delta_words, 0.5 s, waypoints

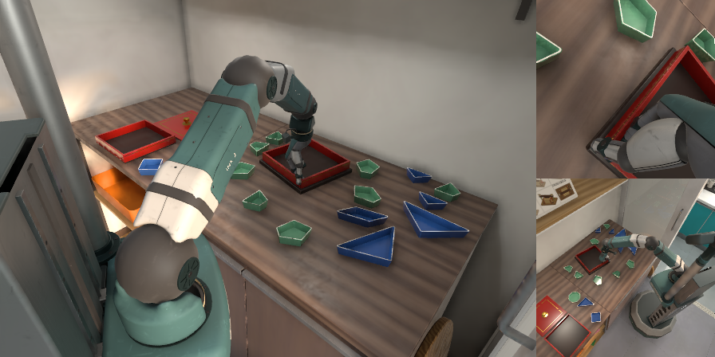R 122 595 895, 39 83 -39, -43 55 72, 0, tips 44 41 122, 21 49 122, 5 41 64. Base. Camera 640, 1 56 83, 100 -1 0

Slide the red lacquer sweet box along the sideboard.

R left 13 down 3 near 40 tipnear 3 tipleft 1t500501498i500499499m500500500 B500500500
